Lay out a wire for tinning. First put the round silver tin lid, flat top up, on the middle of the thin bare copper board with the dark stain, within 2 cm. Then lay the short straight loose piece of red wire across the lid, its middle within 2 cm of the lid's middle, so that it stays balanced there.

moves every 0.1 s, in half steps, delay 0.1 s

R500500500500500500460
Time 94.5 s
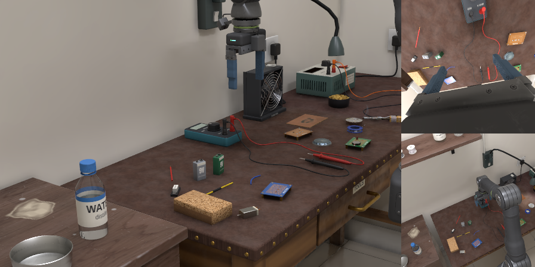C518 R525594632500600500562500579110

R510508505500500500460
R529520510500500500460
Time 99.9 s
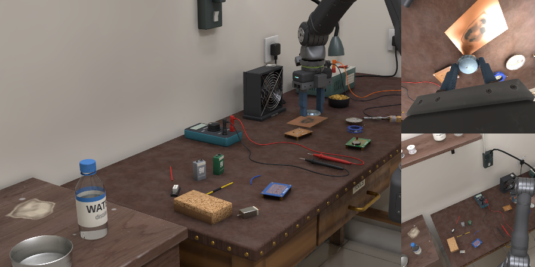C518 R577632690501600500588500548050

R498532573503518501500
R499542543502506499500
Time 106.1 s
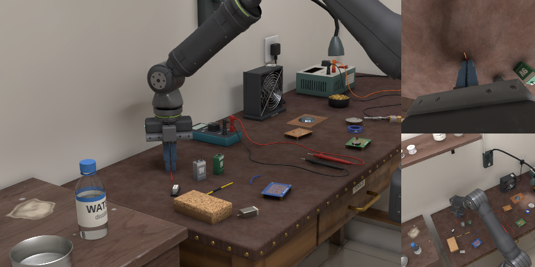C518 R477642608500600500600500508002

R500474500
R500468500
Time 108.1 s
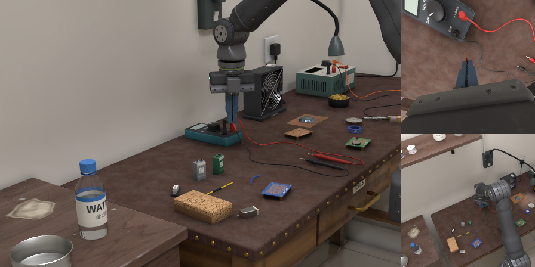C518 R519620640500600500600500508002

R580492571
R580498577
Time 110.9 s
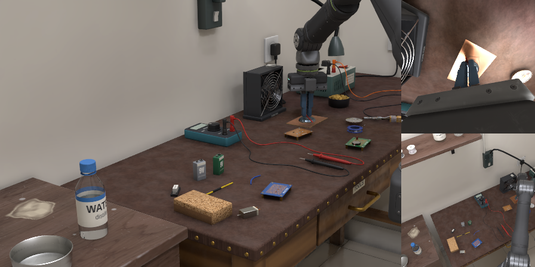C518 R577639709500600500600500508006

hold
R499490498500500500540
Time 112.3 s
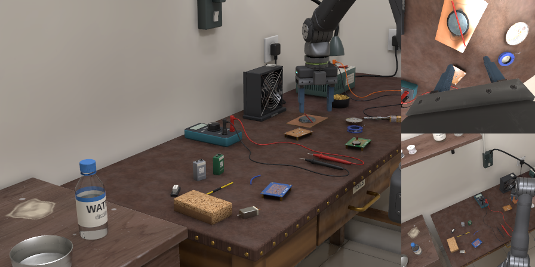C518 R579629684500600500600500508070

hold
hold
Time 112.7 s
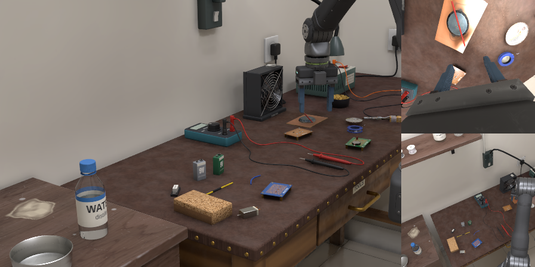C518 R579629684500600500600500508070

hold
hold
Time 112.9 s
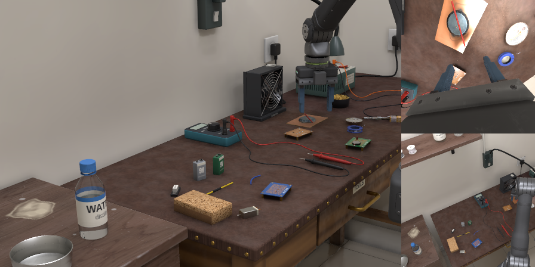C518 R579629684500600500600500508070

hold
hold
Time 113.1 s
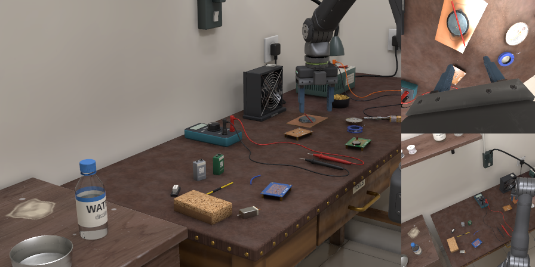C518 R579629684500600500600500508070

hold
hold
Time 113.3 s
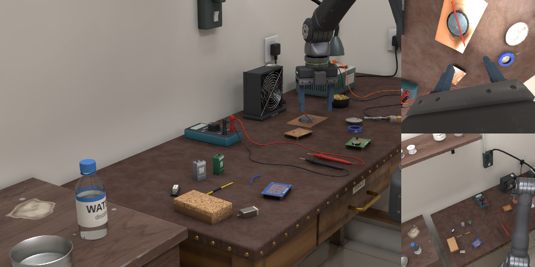C518 R579629684500600500600500508070

hold
hold
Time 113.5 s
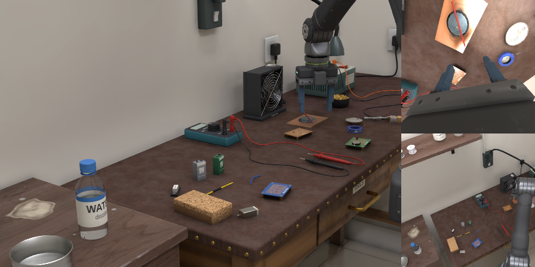C518 R579629684500600500600500508070

hold
hold
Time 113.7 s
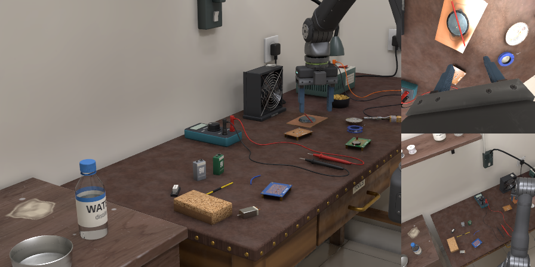C518 R579629684500600500600500508070

done
